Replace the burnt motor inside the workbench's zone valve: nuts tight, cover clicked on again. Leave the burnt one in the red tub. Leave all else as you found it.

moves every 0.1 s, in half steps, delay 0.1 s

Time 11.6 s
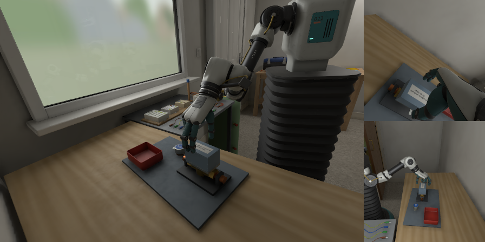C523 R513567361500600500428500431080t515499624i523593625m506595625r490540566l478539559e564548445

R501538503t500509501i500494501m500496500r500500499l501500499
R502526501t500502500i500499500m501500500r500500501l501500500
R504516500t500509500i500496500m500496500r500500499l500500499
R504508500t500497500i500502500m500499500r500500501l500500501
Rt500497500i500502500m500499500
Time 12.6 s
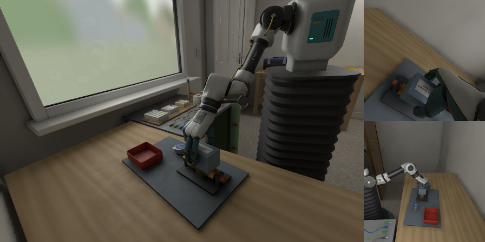C523 R513577362500600500429500430068t515505625i524588626m506587625r490540566l479539560e567550447

Ri500497500m500495500
R502496501i500496500m500495500
Rt500502500i500496500m500495500
Rt500503500i500496500m500499500
Rt500499500i500496500
Rt500498500i500495500
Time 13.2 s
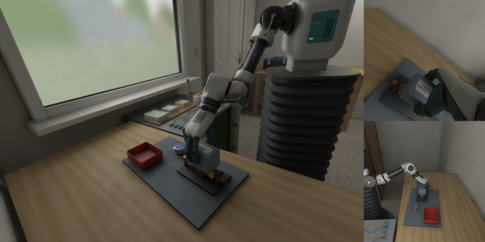C523 R513577362500600500429500430059t515507625i524581626m506581626r490540566l479539560e566550447

Rt500500499i500500499
Rt501518498i499492499m500491498r500500498l500500498
Rt502536493i498483497m500482495r500500497
Rt504546487i498476495m499477492r500500497l501500497
Rr500500497
Rt504547486i498474494m499475492r500500497l501501497
Rr500500497
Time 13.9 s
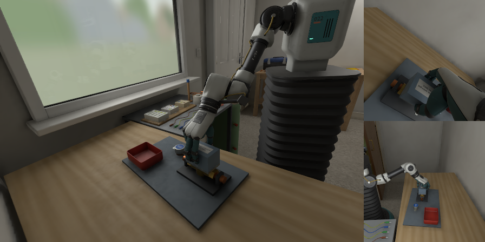C523 R513577362500600500429500430053t515511624i524579625m506579625r490540563l479539557e567550447

Rr500500497l500500498
Rt504547485r500500497l500500498
hold
R502492501r500501498l500501498
R502488501
R502482501
